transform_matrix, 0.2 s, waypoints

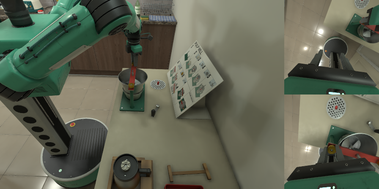R 511 72 179, 1 1 -100, 32 -95 -1, 27. L 349 204 312, -1 -1 -100, 11 -99 1, 60. Base. Camera 450 -674 624, 11 72 -68, 99 -13 2
right matrix: 0.949 0.315 0.006 0.511 0.315 -0.949 0.007 0.072 0.009 -0.005 -1.000 0.179; gripper: 0.027
left matrix: 0.994 0.110 -0.007 0.349 0.110 -0.994 -0.008 0.204 -0.008 0.007 -1.000 0.312; gripper: 0.060
base: 0.000 0.000 0.000

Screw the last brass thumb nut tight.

right matrix: 0.840 -0.543 0.002 0.506 -0.543 -0.840 -0.006 0.069 0.005 0.004 -1.000 0.180; gripper: 0.000
left matrix: 0.995 0.098 0.000 0.349 0.098 -0.995 0.000 0.203 0.000 0.000 -1.000 0.312
base: 0.000 0.000 -0.001
